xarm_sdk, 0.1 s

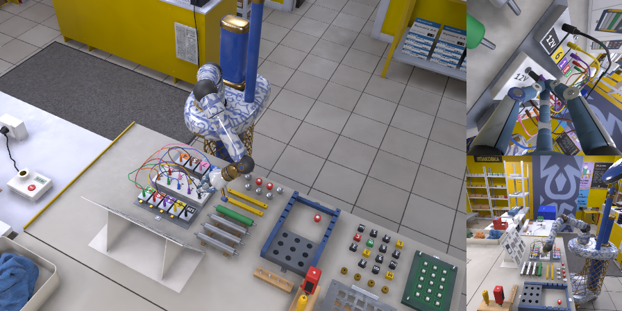R 520 229 926, 27 -64 -72, 22 -69 69, 0, tips 0 -5 148, 7 3 149, -5 4 149. Base. Camera 1518 870 2382, -62 -31 -72, -49 87 4
arm.set_servo_cartesian([519.6, 229.4, 926.1, 136.1, -2.5, 20.1])
arm.set_gripper_position(0)
arm.move_thumb(0.0, -5.1, 147.9)
arm.move_index(6.6, 3.2, 148.7)
arm.move_middle(-5.4, 4.2, 149.0)
base.move(0.0, 0.0, 0.0)

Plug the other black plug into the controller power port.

arm.set_servo_cartesian([519.2, 229.6, 924.8, 136.1, -2.5, 20.1])
arm.set_gripper_position(56)
arm.move_thumb(0.0, 9.0, 140.6)
arm.move_index(-12.2, -6.9, 136.9)
arm.move_middle(13.4, -7.7, 136.3)
